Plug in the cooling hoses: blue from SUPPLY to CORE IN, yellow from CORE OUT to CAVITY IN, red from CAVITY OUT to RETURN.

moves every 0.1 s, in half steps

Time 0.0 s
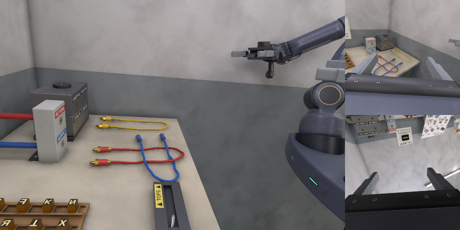C519 R563510455416507446553490416110e676465466 L569509354424507564564491577110e673464346

hold
B503503502
B510510507
B519519513
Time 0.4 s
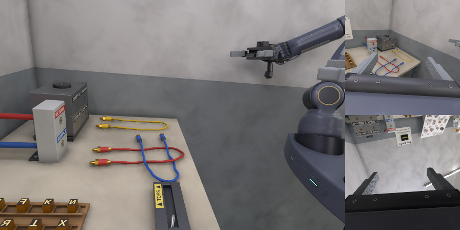C519 R561509452417507445554490417110e674465465 L568509351423507563562491578110e672464345

B529529519
B536536524
B541542528
B543544529
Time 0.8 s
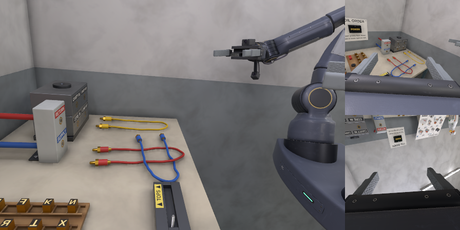C519 R540510429421507439560490421110e654465452 L554509328418507557557491582110e660464332

B544545530
B542543529
B539540527
B534534523
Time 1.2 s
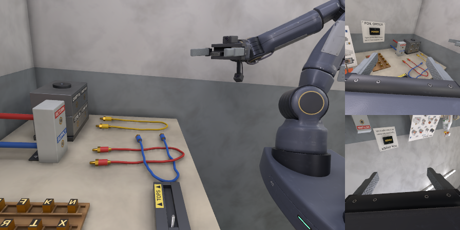C519 R519510401426507433567490426110e631465434 L542510303414507550550491586110e647464315

B525525517
B515515510
hold
hold
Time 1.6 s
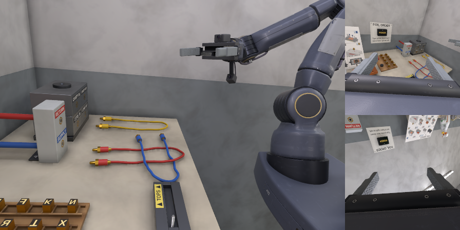C519 R514510393428507431568490428110e623465426 L539510295413507548548491587110e643464308

hold
hold
hold
hold
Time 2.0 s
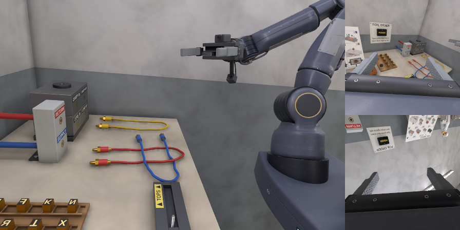C519 R514510393428507431568490428110e623465426 L539509295413507548547491588110e643464308

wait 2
R502500499
R501504494502496499500
R505508486506492498500
R507514480509488496500
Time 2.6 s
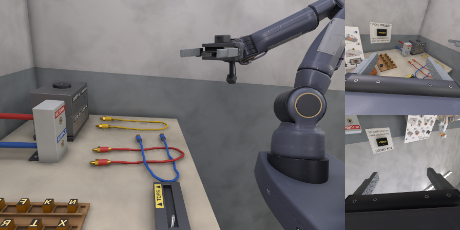C519 R514511392430509429570490429110e622464426 L539509295413507548547491588110e643464308

R513520470511482494500
R517528465514476492500e480498517
R520536460518472491500e478500521
R526544461523468491500e474498519
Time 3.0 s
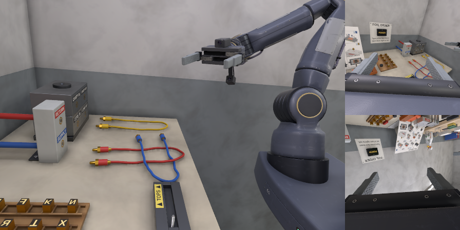C519 R518516385443520420580493441110e618464429 L539510295413507548547491588110e643464308

R531550462527466490500e469496515
R535556464532462489500e463496515
R539562469536460488500e458496514
R539564479542460489500e458498511
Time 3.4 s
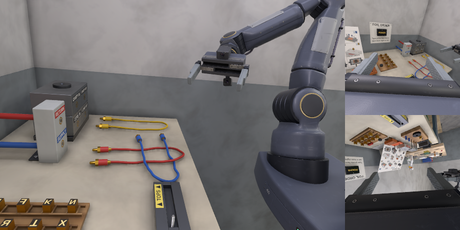C519 R525528377468543415593497464110e611463432 L539510295413507548547491588110e643464308

R537566490546458491500e454496509
R534570499548456492500e449496505
R531570512552456494500e447496502
R522566523553458498500
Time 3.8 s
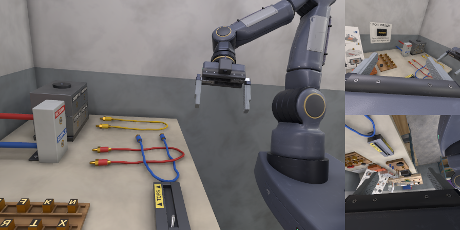C519 R532543377496571430600498493110e600463434 L539510295413507548547491588110e643464308

R511560534556460501500
R498552541559460506500
R483540545560462510500
R470530547558466514500
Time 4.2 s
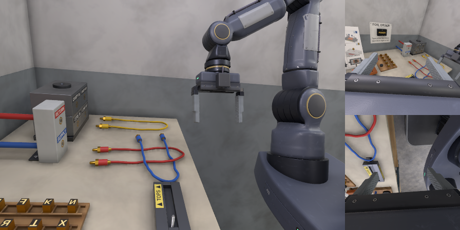C519 R532554385509594466598498522110e590462432 L539510295413507548547491588110e643464308

R457518546557466517500
R447508542555468521500e456494468
R441496534552470524500e463494463
R436484525549470526500
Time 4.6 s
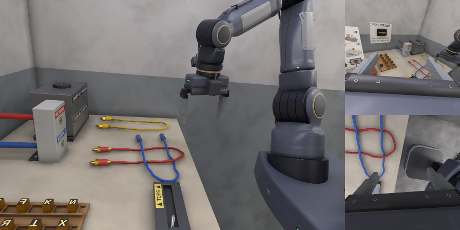C519 R521556394499600507590498543110e581461426 L539510295413507548547491588110e643464308

R435478516545474527500
R436472508540476527500
R437468499535476527500
R445464493531478525500
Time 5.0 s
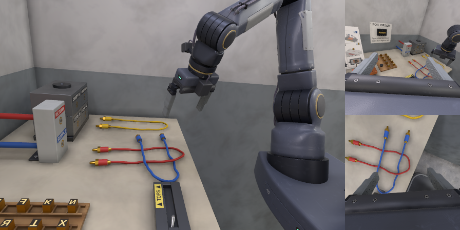C519 R507550396477591534581499559110e575460419 L539510295413507548547491588110e643464308

R453466490527482523500
R459468488521486522500
R468474487517488517500
R476478488512490513500
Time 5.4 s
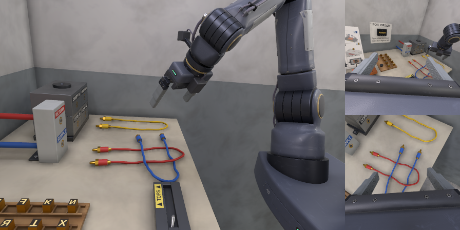C519 R498544393460580544574499568110e572460414 L539510295413507548547491588110e643464308

R484486492507494510500
R493492498504498505500
hold
hold
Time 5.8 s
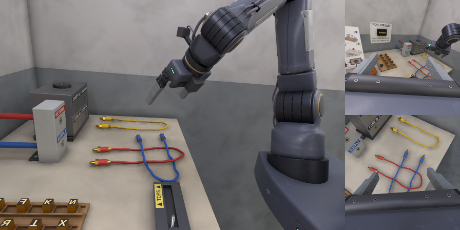C519 R496542392456577546572500569110e571460413 L539510295413507548547491588110e643464308

hold
hold
hold
R504498502
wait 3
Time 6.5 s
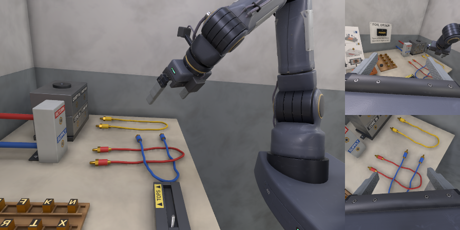C519 R496542392456577546572500569110e572460413 L539510295413507548547491588110e643464308

R488522514500508500487
R476546528497516500468
R464566539496522498500
R461572541495526496460
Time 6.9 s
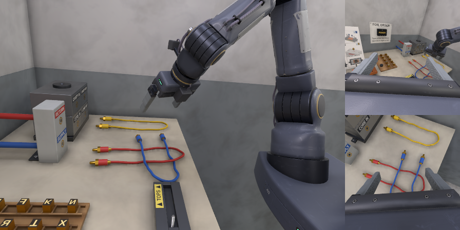C519 R491552398462578550580500560094e565462409 L539510295413507548547491588110e643464308

R458578544495528496460
R458578544496528498460
R460574544494528499468
R462572543494526499473
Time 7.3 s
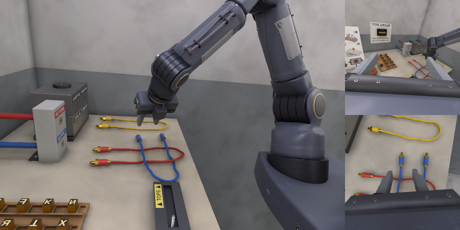C519 R482569407475581554591500542037e551469403 L539510295413507548547491588110e643464308

R469558533496520498500
R478542524497516500500
R490520513
hold
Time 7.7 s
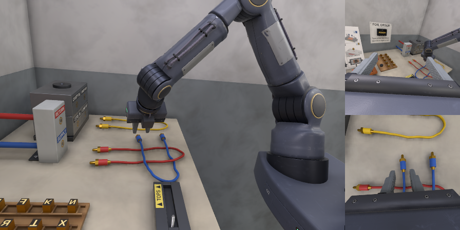C519 R477577412481582554594500533031e542475401 L539510295413507548547491588110e643464308

R503498500500500500500
hold
R501502502
R498514511
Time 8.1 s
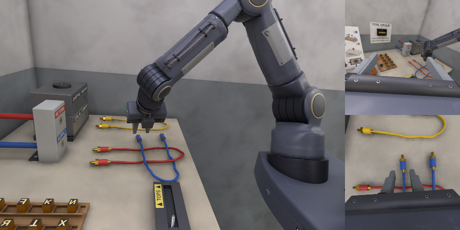C519 R477577412481582554594500533031e542475401 L539510295413507548547491588110e643464308

R495528521
R492536526499500498500
R492536526
R495534526
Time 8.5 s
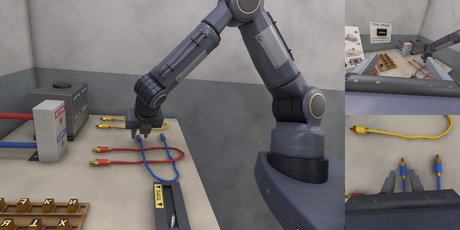C519 R475585417482582554594500533031e537479401 L539510295413507548547491588110e643464308

R497532522
R498520514
hold
hold
R503498500500502500469
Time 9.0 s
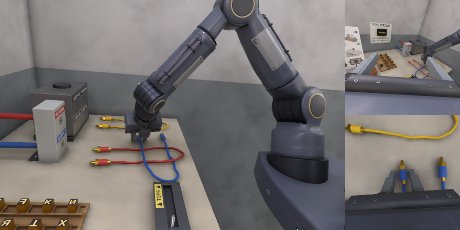C519 R475588420481582554594500533031e535481401 L539510295413507548547491588110e643464308

hold
R502498499500500500500
hold
hold
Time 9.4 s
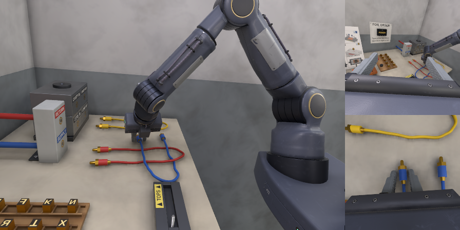C519 R475588419482582554595500532020e535481401 L539510295413507548547491588110e643464308

hold
hold
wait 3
R496476498500488500500
R491454494500476500500
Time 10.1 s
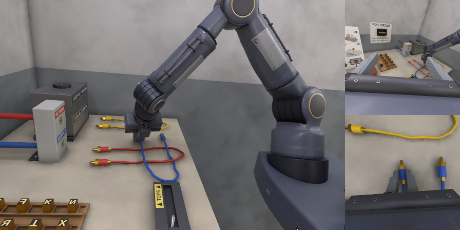C519 R474587419480582554594499535016e536480402 L539510295413507548547491588110e643464308

R486444488500470503500
R481450481501466502500
R475464476501464502500
R471476474501464502500
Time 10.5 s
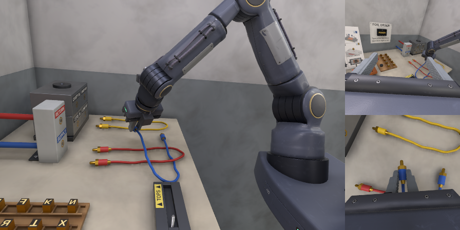C519 R470577416467582548582500557016e543474405 L539510295413507548547491588110e643464308

R467484472501464502500
R466490471500466500500
R463494467500464500500
R465498466500464503500
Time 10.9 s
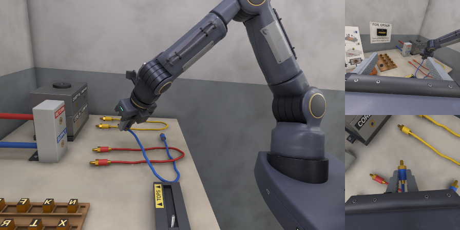C519 R462575410456581538565500576016e543474407 L539510295413507548547491588110e643464308

R465498463500464503500
R465498466500464500500
R466498468500464500500
R467498465500464503500
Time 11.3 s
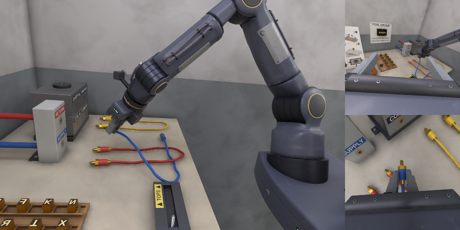C519 R454575402447581525542500591016e541476409 L539510295413507548547491588110e643464308

R467498465500464503500
R467498465501464502500
R468500467500464500500
R468502467500464500500
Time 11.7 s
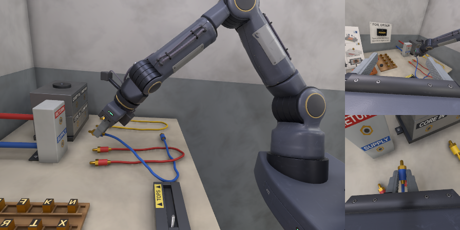C519 R447575395441580510517500599016e538479412 L539510295413507548547491588110e643464308

R469508468501464502500
R472514469500464503500
R479522475498470501500
R487526482500476500500
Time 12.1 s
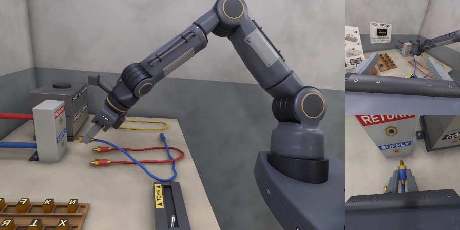C519 R441578388440580496493500600016e533485418 L539510295413507548547491588110e643464308

R494518489
hold
R502498499
hold
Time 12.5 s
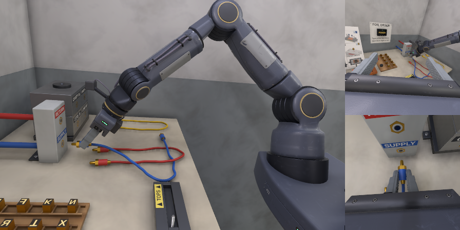C519 R440581387440580492487500599016e531487419 L539510295413507548547491588110e643464308

R500500500500498500500
R484500499
R469500495498498501500
R465498496
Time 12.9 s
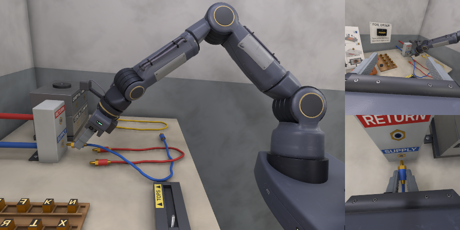C519 R435581386440580491486500599016e529490420 L539510295413507548547491588110e643464308

R469498495
R473496497
R472500496
R468500494
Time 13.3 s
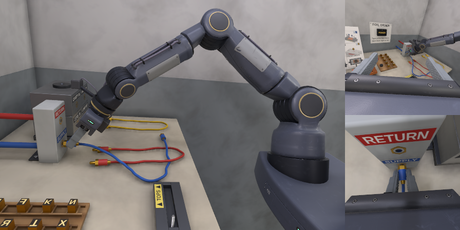C519 R431580386441580491486500599016e526494420 L540509295413507548548491587110e643464308

R465500493e483528500
R469500495
hold
hold
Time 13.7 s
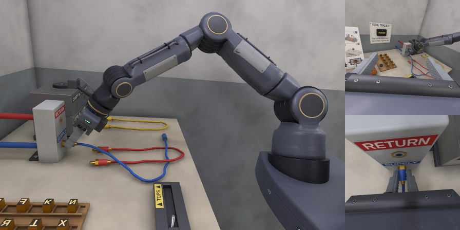C519 R430581386442581492486500599016e525496421 L540509295413507548548491587110e643464308

R492500499
R508500501
R511500502
hold
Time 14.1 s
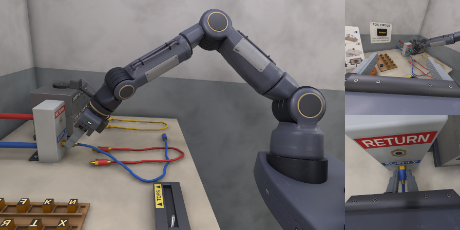C519 R430581386440579491486500599016e526494420 L539510295413507548547491588110e643464308

hold
R503496500 B500500500
R504496502500500500500
hold
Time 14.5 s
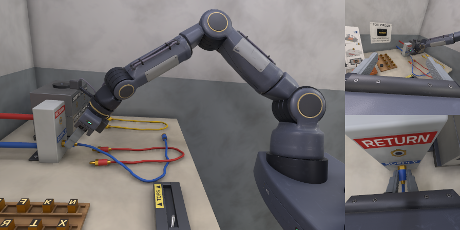C519 R430581386440579491486500599016e526494420 L539510295413507548547491588110e643464308

R503496500
R503498500
hold
hold
hold
R503498500
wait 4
R503498500500500500520
hold
hold
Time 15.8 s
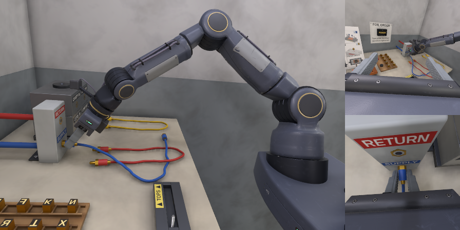C519 R430581386440579491486500599026e526494420 L539510295413507548547491588110e643464308

hold
hold
hold
R511486502
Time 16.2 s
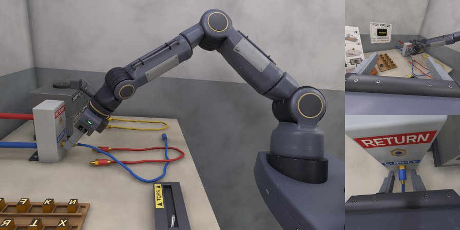C519 R430581386440579491486500599036e526494420 L539510295413507548547491588110e643464308

R535464504
R554448510501508502500
R560454518500522500500
R554474520499532498500
